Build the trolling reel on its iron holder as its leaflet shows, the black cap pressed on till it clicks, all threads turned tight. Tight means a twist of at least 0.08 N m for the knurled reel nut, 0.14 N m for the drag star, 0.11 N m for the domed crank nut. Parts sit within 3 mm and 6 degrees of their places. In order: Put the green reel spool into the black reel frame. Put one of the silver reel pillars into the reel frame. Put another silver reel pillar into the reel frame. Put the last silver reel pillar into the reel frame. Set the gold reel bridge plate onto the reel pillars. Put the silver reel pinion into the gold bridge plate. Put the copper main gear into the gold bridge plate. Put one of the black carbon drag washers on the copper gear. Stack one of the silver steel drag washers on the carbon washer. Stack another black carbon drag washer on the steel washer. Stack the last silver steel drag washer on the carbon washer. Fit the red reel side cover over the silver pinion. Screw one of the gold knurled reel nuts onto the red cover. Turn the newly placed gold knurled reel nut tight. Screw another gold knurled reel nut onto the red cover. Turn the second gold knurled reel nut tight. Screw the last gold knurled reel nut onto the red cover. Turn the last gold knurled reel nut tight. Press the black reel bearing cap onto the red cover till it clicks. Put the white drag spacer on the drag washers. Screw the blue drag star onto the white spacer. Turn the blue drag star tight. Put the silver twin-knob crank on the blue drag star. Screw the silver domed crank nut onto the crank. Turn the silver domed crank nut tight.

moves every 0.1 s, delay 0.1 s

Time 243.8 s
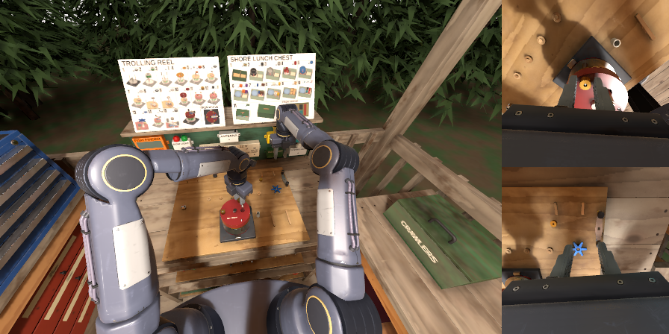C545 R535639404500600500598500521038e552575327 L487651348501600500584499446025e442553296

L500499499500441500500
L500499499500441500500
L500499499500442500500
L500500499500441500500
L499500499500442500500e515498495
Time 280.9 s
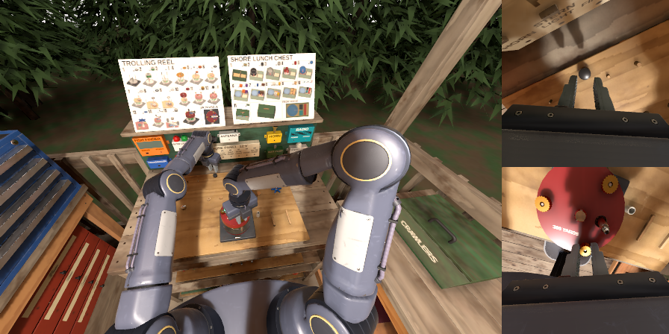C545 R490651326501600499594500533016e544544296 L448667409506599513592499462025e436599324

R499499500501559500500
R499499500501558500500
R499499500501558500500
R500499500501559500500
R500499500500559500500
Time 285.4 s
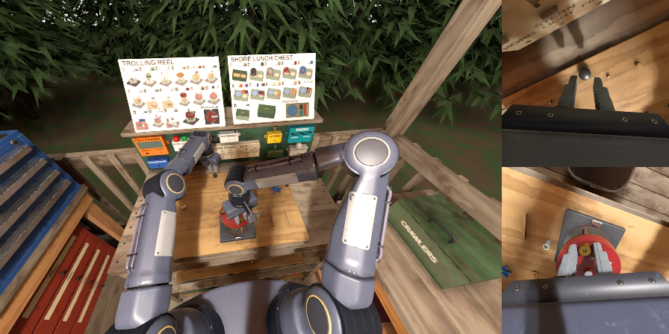C545 R489651326500600500415500447025e561561315 L448667409506599513592499462025e436599324

hold
hold
R501499499500504500475
R501499498500511500500
R500499498500530500500
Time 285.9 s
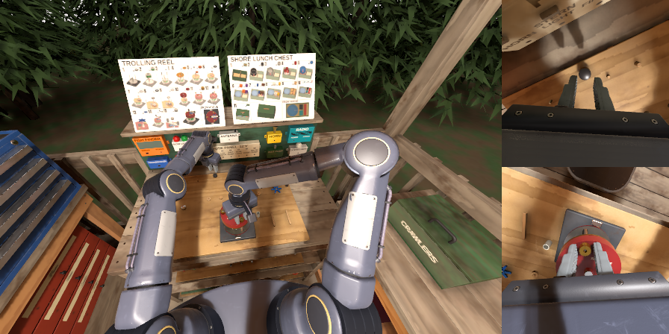C545 R490651326500600500412500453017e560560314 L448667409506599513592499462025e436599324

R500500499500547500500
R500500499500556500500
R499500499500559500500
R499500499500559500500e491490491
R499500499500559500500
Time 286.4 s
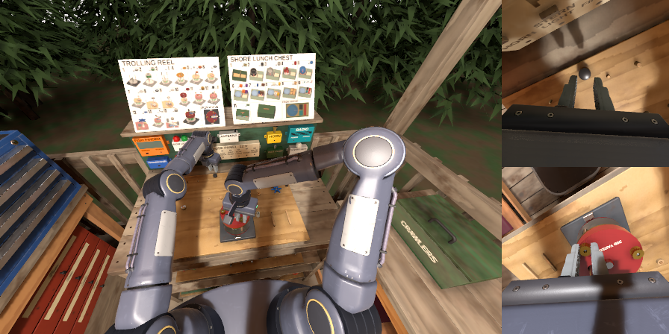C545 R490651326500600500411500546016e556554309 L448667409506599513592499462025e436599324

R499500499500558500500
R499500499500558500500
R499500499500559500500
R499500499500558500500
R499500499500557500500
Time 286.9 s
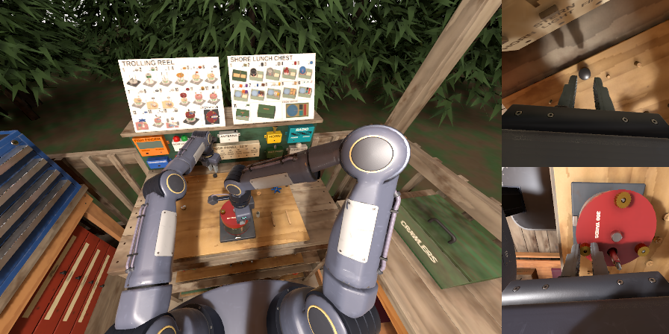C545 R490651326500600500498500600016e551549302 L448667409506599513592499462025e436599324

R499500499500557500500
R499500499500559500500
R499500499500558500500
R499500500500558500500
R499500500500558500500
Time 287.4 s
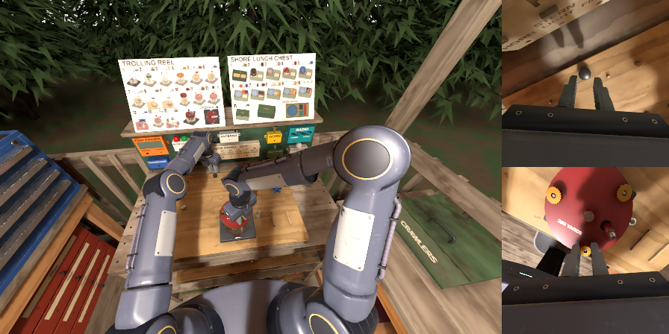C545 R490651326500600500586500551016e545545297 L448667409506599513592499462025e436599324

R499500500500558500500e490497493
R499500500500558500500
R499500500500558500500
R500500500501558499500
R500500500501559499500
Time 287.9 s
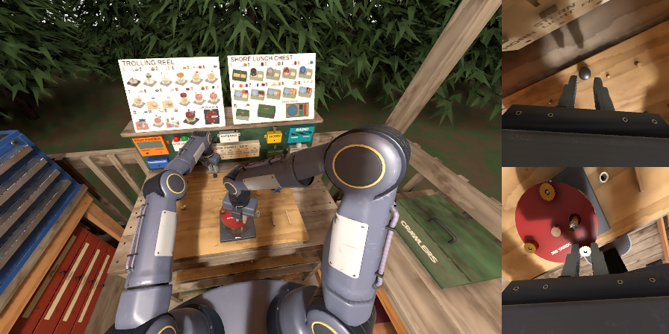C545 R490651326500600500587500450016e539542291 L448667409506599513592499462025e436599324

R500500500500557500500
R500500500500559500500
R500500499500559500500
R500500499500558500500
R500500499500554500500
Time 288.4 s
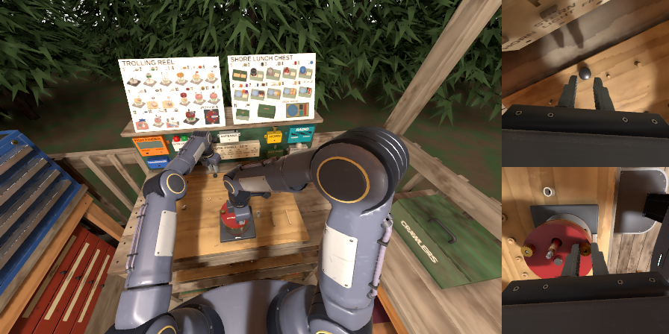C545 R490651326500600499499499400016e532540285 L448667409506599513592499462025e436599324

R500500499500534499500
hold
R500500499501502500500
hold
R500500499500500500500
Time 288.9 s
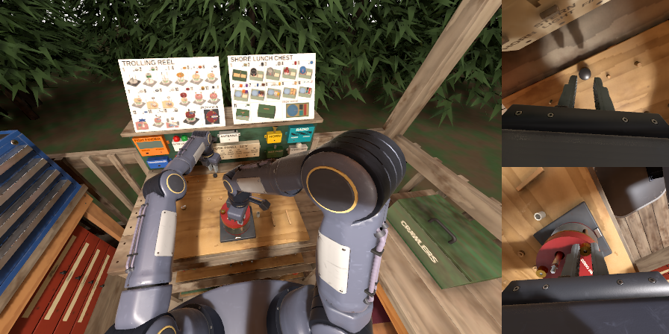C545 R490651326500600500469500405016e529540283 L448667409506599513592499462025e436599324

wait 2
R500500499500496500510
R500500499500489500509
R500500499500471500500
R500500499500452500500
R500500499500444500500e516504516
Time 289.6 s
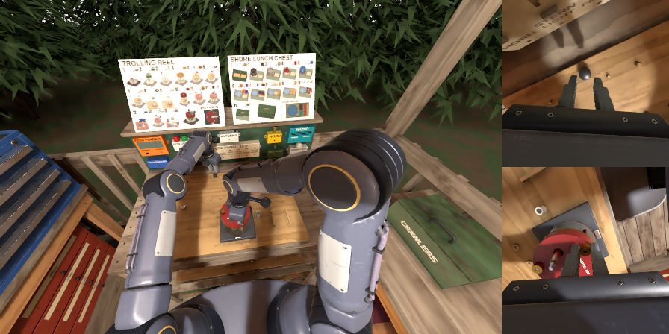C545 R490651326500600500497500400024e532541285 L448667409506599513592499462025e436599324

R501499499500442500500
R501499499500442500500
R500499499500441500500
R500499499499443500500
R501499499499442500500
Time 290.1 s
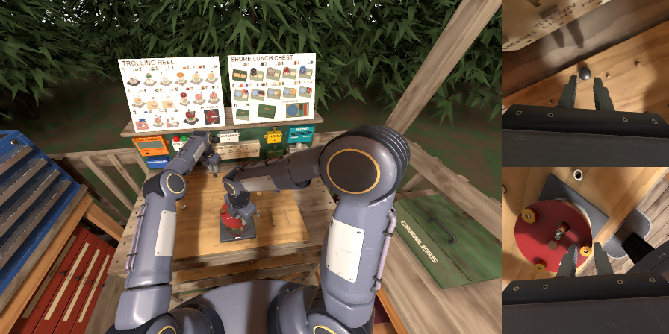C545 R490651326501600500586500449025e540542292 L448667409506599513592499462025e436599324

R500500499500442500500
R500500499500441500500
R500500499500442500500
R500500499500442500500
R500500499500442500500
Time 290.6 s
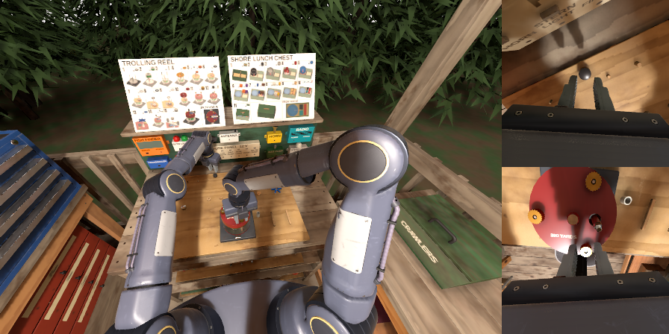C545 R490651326500600500587500550025e545545297 L448667409506599513592499462025e436599324

R501499499500441500500
R501499499500442500500
R500500499500442500500
R500500499500442500500
R500499499500441500500
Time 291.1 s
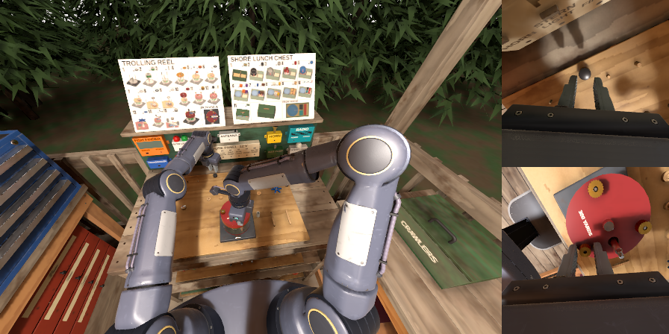C545 R490651326500600500510500600025e550548302 L448667409506599513592499462025e436599324

R500499499500442500500e512512515
R500500499500442500500
R500500499500443500500
R500500498500441500500
R500499499500443500500
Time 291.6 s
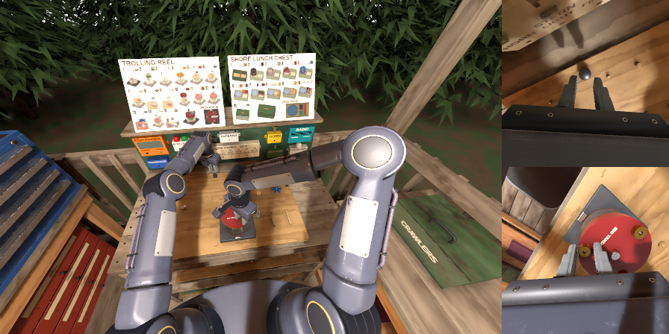C545 R489651326500600500412500548025e556555310 L448667409506599513592499462025e436599324

R501499499500441500500
R500499499500441500500
R500500499500446500500
R500500499500465500500
R500500499500487500500
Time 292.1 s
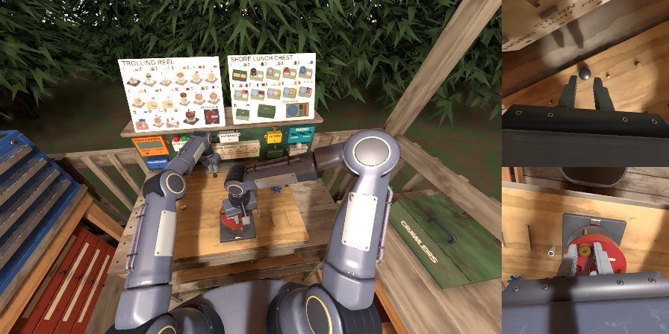C545 R489651326500600500413500451025e560561315 L448667409506599513592499462025e436599324

hold
hold
R500499499500504500475
R500499499500511500500
R500499499500529500500
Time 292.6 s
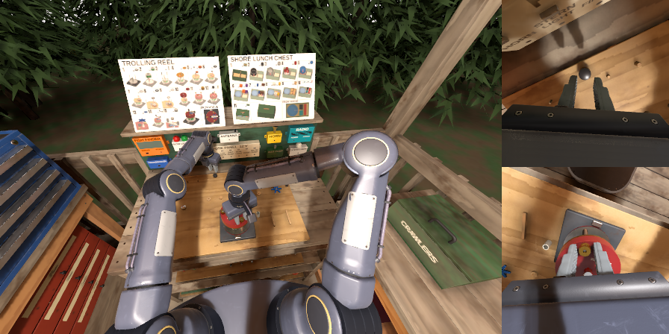C545 R489651326500600500413500451025e560560315 L448667409506599513592499462025e436599324

R500500499500547500500e495491492
R500500499501557500500
R500499498500559500500
R499499498500558500500
R499499498500557500500
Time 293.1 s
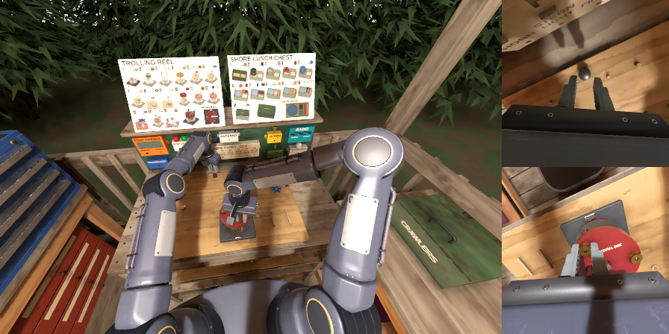C545 R490651326500600500404500527016e557555310 L448667409506599513592499462025e436599324

R499499498501559500500
R499499498500558500500
R499499499500559501500
R499499499500558501500e491493492
R498499499500558500500
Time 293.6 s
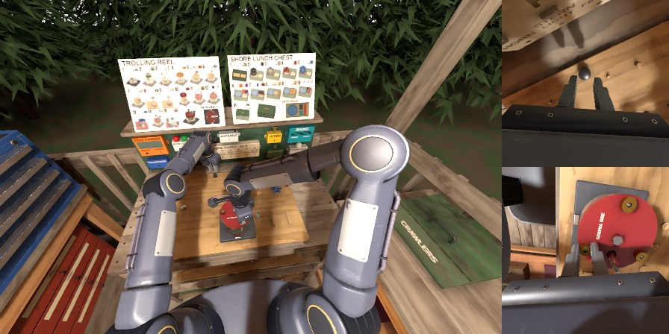C545 R490651326500600500486500599016e551549303 L448667409506599513592499462025e436599324

R498499499500558500500
R498499499501558500500
R499499500501558500500
R499499500501558500500
R499499500500557500500
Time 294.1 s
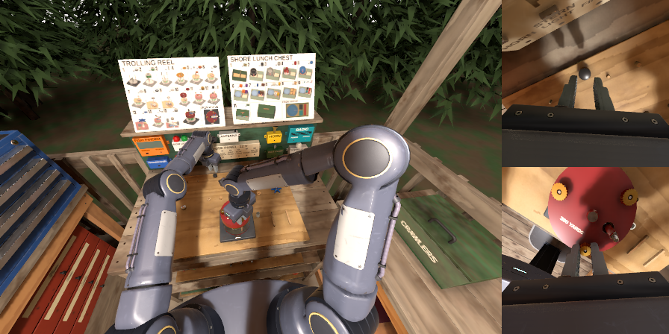C545 R490651326501600500580500560016e545545297 L448667409506599513592499462025e436599324

R499499500500558500500
R499499500501559500500
R499499500501559500500
R500499500501559500500
R500499500501559500500e489497492
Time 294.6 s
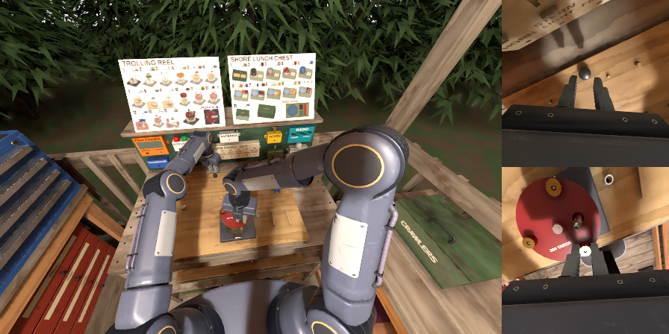C545 R490651326500600499592499460016e538542291 L448667409506599513592499462025e436599324

R500499500501558500500
R500499500500557500500
R500500500500557500500
R500499499500559500500
R500499499500554499500
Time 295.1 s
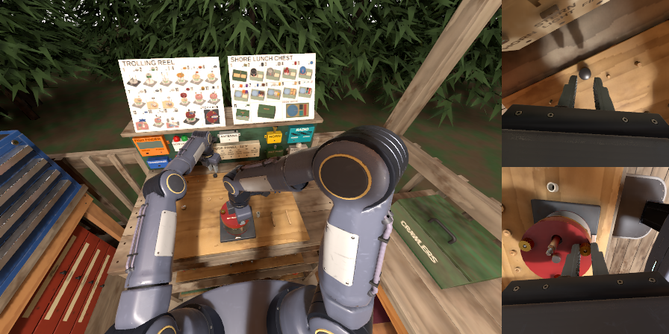C545 R489651326500600499509499400016e532541286 L448667409506599513592499462025e436599324

R500499499500534499500
hold
hold
hold
R500499499500500500500
R500499499500499500510
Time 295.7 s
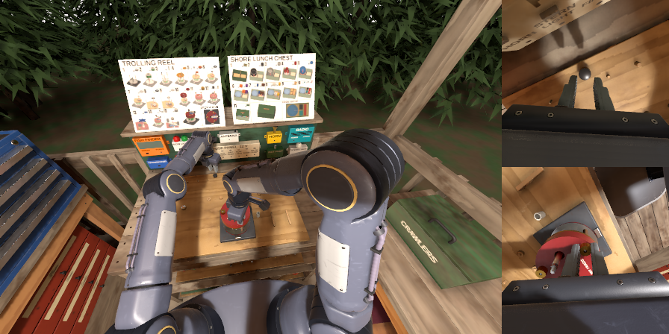C545 R489651326500600499469499405016e529540283 L448667409506599513592499462025e436599324

R500499499500496500509
R500499499500489500500
R500499499500471500500
R501500499500453500500
R501500499500445501500
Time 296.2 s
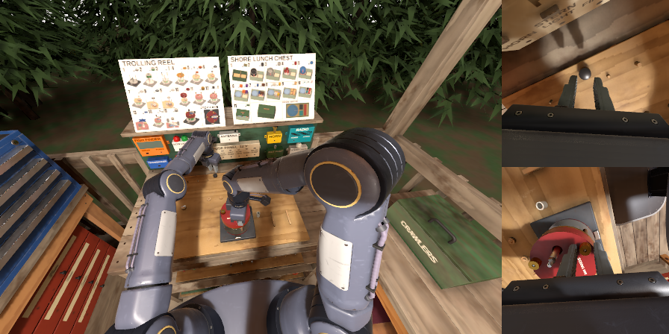C545 R489651326501600499508499400025e532541286 L448667409506599513592499462025e436599324

R501499499500442501500
R501499499500443500500
R501500499500442500500
R500500499500441500500
R500499499500443500500
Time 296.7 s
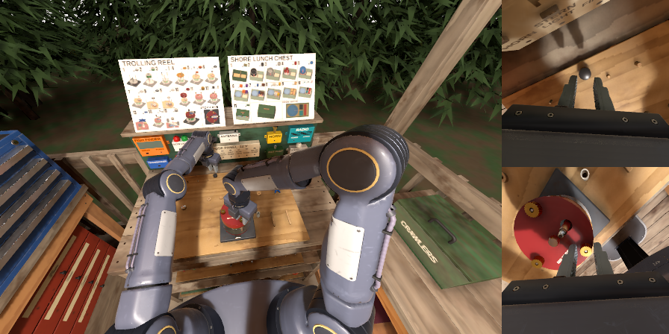C545 R490651326500600500586500449025e538542291 L448667409506599513592499462025e436599324

R500499499500442500500
R500500499500443500500
R501500499500441500500e513508514
R501500499500442500500
R500499499500442500500
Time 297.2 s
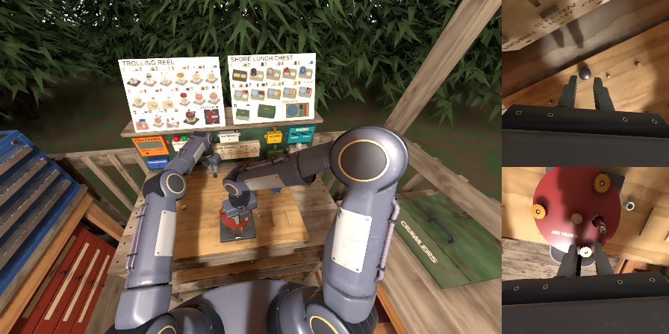C545 R490651326500600500581500559025e546545298 L448667409506599513592499462025e436599324

R500499498500441500500
R500500499500442500500
R500500499500442500500
R500499499500441500500
R500499499500442500500
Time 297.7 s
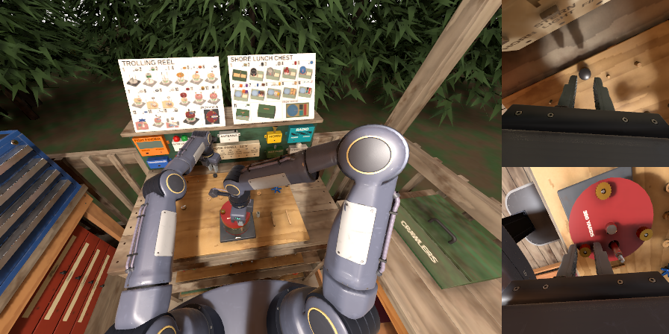C545 R490651326500600500488500599025e551549303 L448667409506599513592499462025e436599324

R500500499500442500500
R501500499500443500500e511513514
R500500499500441500500
R500500499500441500500
R500499499500441500500
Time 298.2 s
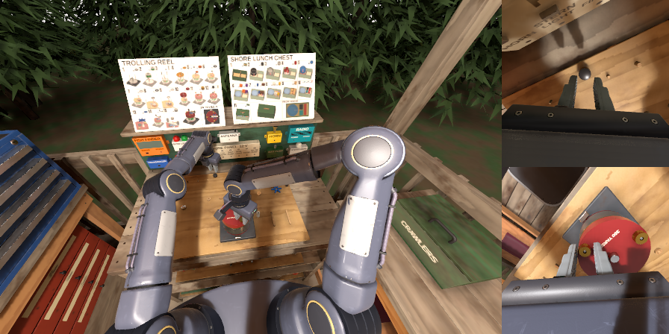C545 R489651326500600500408500539025e556555310 L448667409506599513592499462025e436599324

R500499499500441500500
R500499499500441501500
R500500499500445501500
R501500499500465500500
R500500499500487500500
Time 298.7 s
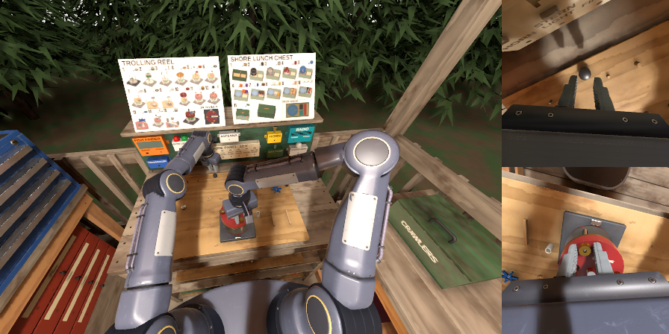C545 R489651326500600499414499449025e560561315 L448667409506599513592499462025e436599324

R500499499
hold
R500499499500501500475
R500500499500504500500
R500500499500511500500
R500499498500529500500e496495497
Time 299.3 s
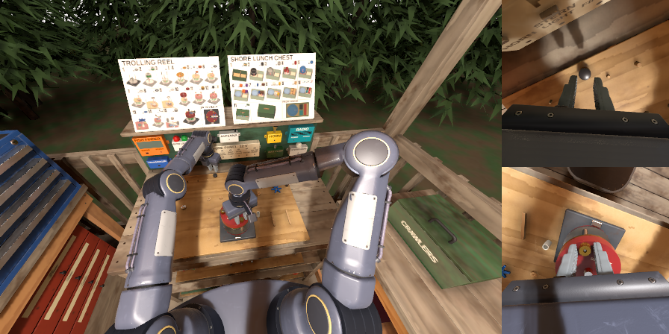C545 R489651326500600499413499451025e560561315 L448667409506599513592499462025e436599324

R500499498500547500500
R500499498500556500500
R500499498500559499500
R499499498500559500500
R499499498500559500500
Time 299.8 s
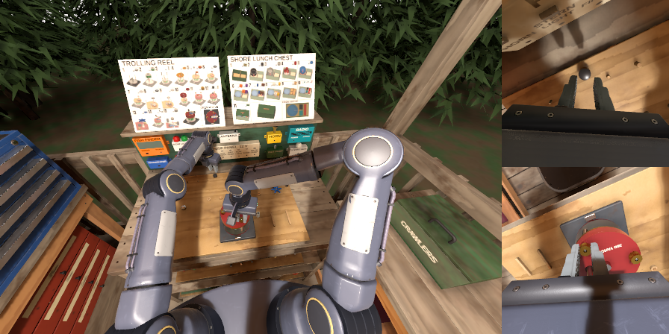C545 R490651326500600500407500537016e556554309 L448667409506599513592499462025e436599324

R499499498500558500500
R499499498500559500500
R499499499500559500500
R498499499500559500500
R498499499500558500500e490494492
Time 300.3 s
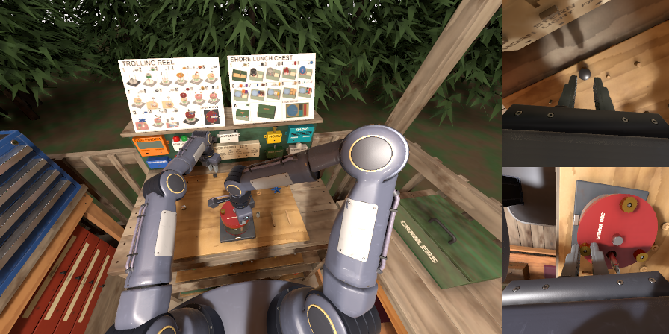C545 R490651326500600500486500599016e550549303 L448667409506599513592499462025e436599324

R498499499500558500500
R498499499500559500500
R498499500501558500500
R499499500501559500500
R499499500501559500500
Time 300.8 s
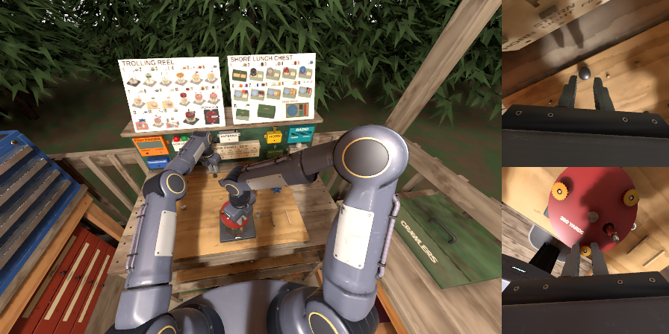C545 R490651326501600500579500561016e545545297 L448667409506599513592499462025e436599324

R499499500501559500500
R499499500501559500500
R499499500501558500500
R500499500501559500500
R500499500501557500500
